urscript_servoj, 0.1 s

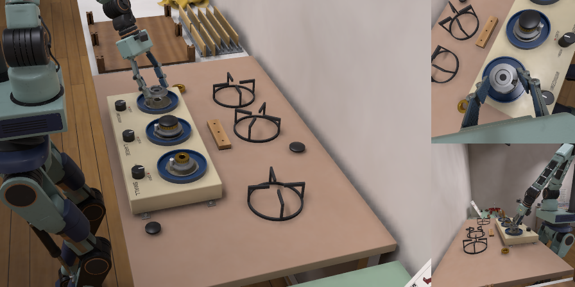R joints -85 35 -54 134 -6 22 93, 385 100 120, 31 -38 -87, -78 -63 0, 71. Torso joints 398. Base. Camera 181 -1383 966, 22 78 -59, 96 -26 0
servoj([-1.4805, 0.6078, -0.9351, 2.3426, -0.0976, 0.3926, 1.6243])
rq_move(123)
set_torso([0.398])
set_base([0.000, 0.000, 0.0000])

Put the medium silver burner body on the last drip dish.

servoj([-1.4713, 0.6172, -0.9249, 2.3395, -0.0928, 0.3853, 1.6239])
rq_move(140)
